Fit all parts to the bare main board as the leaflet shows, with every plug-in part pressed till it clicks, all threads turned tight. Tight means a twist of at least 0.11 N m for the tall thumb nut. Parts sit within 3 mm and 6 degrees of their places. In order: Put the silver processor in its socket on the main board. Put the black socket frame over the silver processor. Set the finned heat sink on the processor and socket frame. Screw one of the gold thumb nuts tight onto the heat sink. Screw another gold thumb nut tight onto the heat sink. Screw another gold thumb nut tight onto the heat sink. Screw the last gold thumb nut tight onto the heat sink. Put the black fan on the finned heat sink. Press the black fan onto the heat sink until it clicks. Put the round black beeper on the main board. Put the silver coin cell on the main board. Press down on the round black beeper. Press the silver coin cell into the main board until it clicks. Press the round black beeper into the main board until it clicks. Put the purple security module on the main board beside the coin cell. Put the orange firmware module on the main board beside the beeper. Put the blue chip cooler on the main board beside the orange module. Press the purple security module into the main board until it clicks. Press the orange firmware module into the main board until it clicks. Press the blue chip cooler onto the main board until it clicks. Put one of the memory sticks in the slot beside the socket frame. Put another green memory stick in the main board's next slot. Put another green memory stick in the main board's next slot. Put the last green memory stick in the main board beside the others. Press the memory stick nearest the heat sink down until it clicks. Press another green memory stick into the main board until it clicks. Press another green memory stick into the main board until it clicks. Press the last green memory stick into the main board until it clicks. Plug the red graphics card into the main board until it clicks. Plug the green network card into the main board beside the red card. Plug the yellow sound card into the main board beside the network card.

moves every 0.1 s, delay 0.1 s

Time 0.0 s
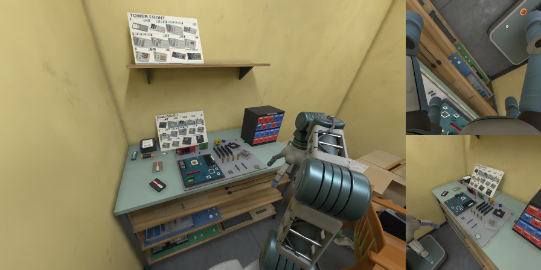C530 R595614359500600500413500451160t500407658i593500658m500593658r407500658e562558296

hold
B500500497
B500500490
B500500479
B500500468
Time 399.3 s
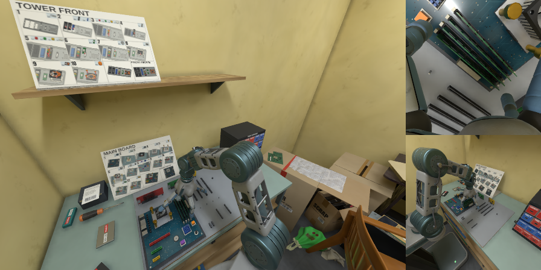C530 R476665364489599493449500586143t500419657i626500636m500581658r374500636e529565325

hold
R499500500
hold
Ri501500498m500499500r501500500
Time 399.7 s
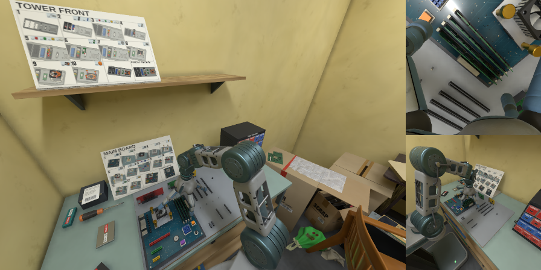C530 R476663364489599493449501586143t500419657i626500636m500581658r374500636e529564325

Rt500516506i489500509m500494503r513500511
Rt500546509i457500527m500477509r544500527
Rt500573502i427500533m500455510r572500532
Rt500588484i417500524m500456508r581500523
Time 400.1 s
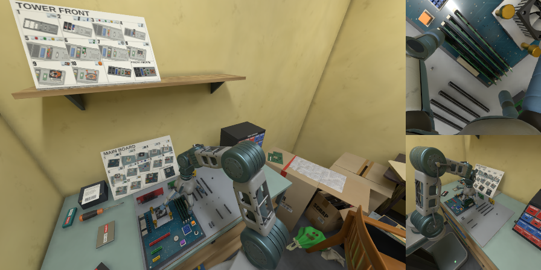C530 R476663364489599493449501586085t500460667i595500658m500563665r407500659e529564325

Rt500569476i431500510m500464503r568500509
hold
Rt500515489i488500499m500495500r513500499
Rt500505496i493500497m500492497r506500497
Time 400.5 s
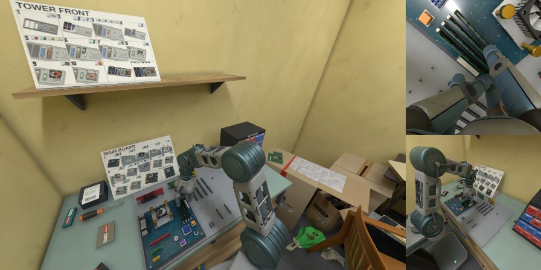C530 R476663364489599493449501586000t500522648i529500669m500535669r471500668e529564325

Rt500496502i493500488m500488487r507500488
Rt500484508i490500469m500482469r509500470
Rt500481509i494500462m500488459r509500460
Rt500483508i498500466m500493464r502500466
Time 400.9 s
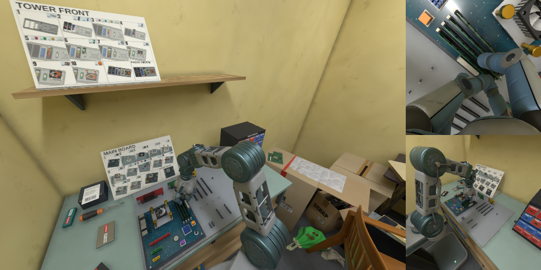C530 R476663364489599493449501586000t500513652i519500646m500528651r482500645e529564325

Rt500491504i498500480m500494477r501500480
Rt500493502i503500494m500501490r495500495
Ri502500496m500501495r497500497
R498499499t500496502m500500496
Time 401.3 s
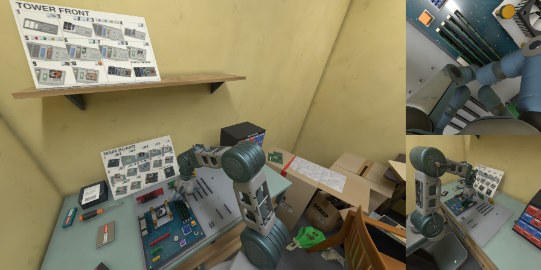C530 R476663364489599493449501586002t500500657i520500627m500522626r480500627e529564325

R488498493503500496500t500499501
R478497487505500492500t500501500m500499499e483502494
R478501486505501492500m500499500
R485505490504501494500
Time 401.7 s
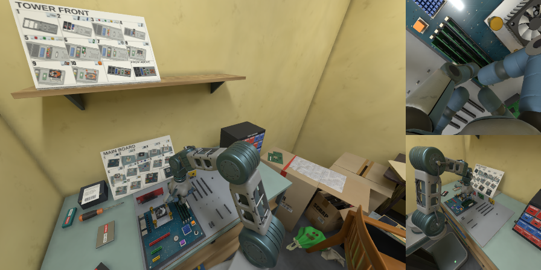C530 R470662361496600497449500586003t500500658i520500624m500521624r479500625e525564324

R493505496
hold
hold
hold
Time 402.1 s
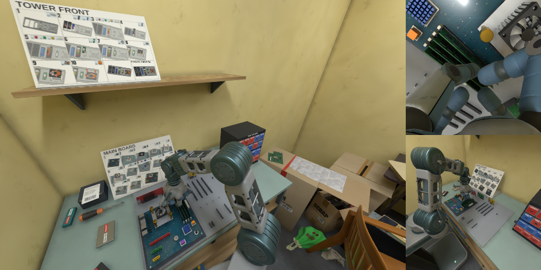C530 R468663360500600500450500587002t500500657i520500624m500521624r479500625e520565323

R500504499
R500507498
R501508499
R501506500
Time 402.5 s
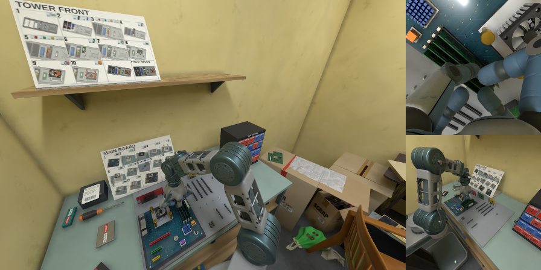C530 R468666359499600500450500587002t500500657i520500624m500521624r479500625e520565324

R500505500
R500504499
R500505499
R501508499
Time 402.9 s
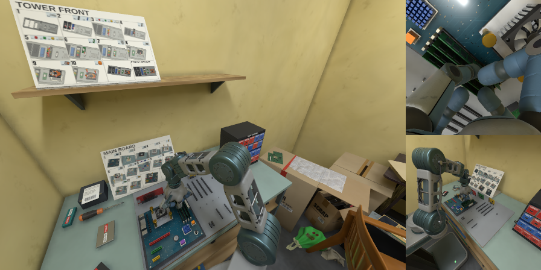C530 R468667359499600500450500587000t500502656i520500624m500521624r479500625e519565324

R501511500t500498502
R500514501
R499516502500500499500t500494503
R499517503t500492504
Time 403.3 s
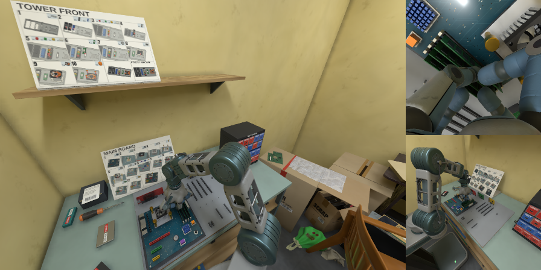C530 R468668359499600500450500586000t500506654i520500624m500521624r479500625e519566325

R498517504t500491505
R498515504t500489507
R498511504t500488508
R498507504t500487508
